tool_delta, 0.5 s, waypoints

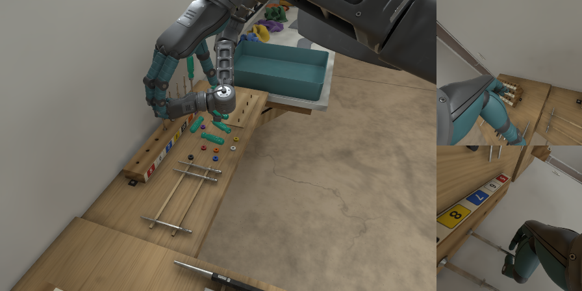R -195 526 823, -81 12 58, -58 0 -81, 4, tips 17 33 107, 18 61 108, 7 43 73, -10 41 64. L -55 246 431, 0 100 0, 79 0 61, 96, tips 15 12 123, 21 -106 124, 4 -106 125, -13 -107 122. Base. Camera 667, 0 65 76, 100 0 0

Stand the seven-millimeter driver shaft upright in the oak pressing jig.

R500513422495532498499t500500500i500500500m500500501r500500501 L500500500 B500500500
